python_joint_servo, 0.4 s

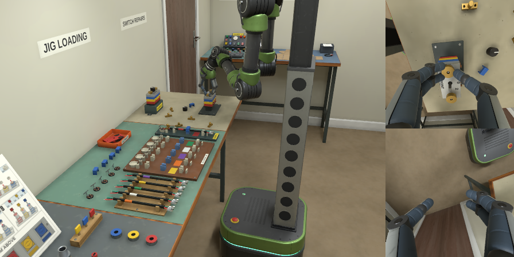R joints 69 -7 130 -22 -88 -151, 170 -568 178, 0 0 -100, 25 97 0, 62, tips 0 -40 145, 12 39 146, -12 39 147. L joints -53 -1 112 -27 -82 -138, 373 -82 117, 0 0 -100, 99 -14 0, 14, tips 0 15 144, 12 -17 146, -12 -16 146. Torso joints 704. Base. Camera -155 1704 743, 30 -86 -41, -95 -32 -2
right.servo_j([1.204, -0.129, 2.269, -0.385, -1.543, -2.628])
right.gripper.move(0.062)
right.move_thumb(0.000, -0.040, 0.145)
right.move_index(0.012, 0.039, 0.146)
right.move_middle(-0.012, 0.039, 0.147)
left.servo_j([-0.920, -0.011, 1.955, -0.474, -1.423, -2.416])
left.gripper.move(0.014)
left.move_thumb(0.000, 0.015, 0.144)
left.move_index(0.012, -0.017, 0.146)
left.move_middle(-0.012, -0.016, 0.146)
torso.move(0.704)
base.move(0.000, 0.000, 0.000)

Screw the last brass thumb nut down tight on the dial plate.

right.gripper.move(0.063)
right.move_thumb(0.000, -0.041, 0.145)
right.move_middle(-0.012, 0.040, 0.147)
left.servo_j([-0.899, -0.032, 1.976, -0.395, -1.360, -2.539])
left.gripper.move(0.000)
left.move_thumb(0.000, -0.005, 0.135)
left.move_index(0.012, 0.001, 0.139)
left.move_middle(-0.012, 0.001, 0.139)
